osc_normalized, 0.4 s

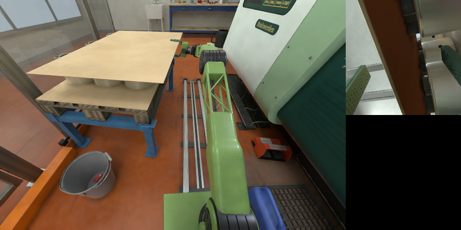R 1189 143 765, 19 98 9, 2 9 -100, 104. Base. Head -3 44. Camera 22 190 1089, 72 -4 -69, -5 -100 0

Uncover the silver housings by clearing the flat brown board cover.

[0.010, 0.086, -0.014, 0.400, -0.066, 0.001, -1.00, 0.000, 0.000, 0.000, 0.000, 0.000]
